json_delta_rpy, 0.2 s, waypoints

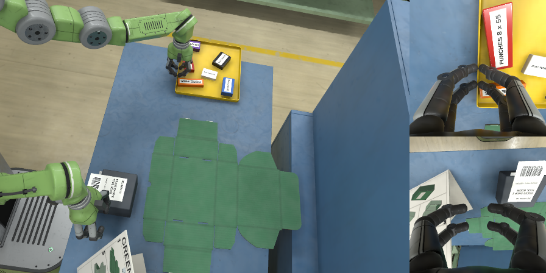R 436 -200 992, 21 0 -98, 1 100 0, 32, tips 18 -24 131, 18 24 131, -18 24 131, -18 -24 131. L 568 479 848, 0 0 -100, 100 3 0, 0, tips 18 9 146, 18 -8 147, -18 -7 146, -18 9 146. Base. Camera 617 -533 2064, 6 52 -85, 99 11 13

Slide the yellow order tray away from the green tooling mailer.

{"right": {"position": {"x": -0.6, "y": -7.5, "z": -0.7}, "rotation": {"roll": 0.1, "pitch": -0.1, "yaw": 0.0}, "thumb": {"thumb_x": 0.0, "thumb_y": -0.1, "thumb_z": 0.0}, "index": {"index_x": 0.0, "index_y": -0.1, "index_z": -0.3}, "middle": {"middle_x": 0.0, "middle_y": -0.1, "middle_z": -0.3}, "ring": {"ring_x": 0.0, "ring_y": 0.1, "ring_z": -0.3}}, "left": {"position": {"x": -0.3, "y": -0.5, "z": 16.1}, "rotation": {"roll": 0.0, "pitch": 0.0, "yaw": -0.2}, "grip": 0.06, "thumb": {"thumb_x": 0.0, "thumb_y": 5.6, "thumb_z": -0.5}, "index": {"index_x": 0.0, "index_y": -5.5, "index_z": -0.6}, "middle": {"middle_x": 0.0, "middle_y": -5.0, "middle_z": -0.6}, "ring": {"ring_x": 0.0, "ring_y": 5.2, "ring_z": -0.5}}, "base": {"forward": -0.1, "left": -0.1, "turn_left": 0.0}}
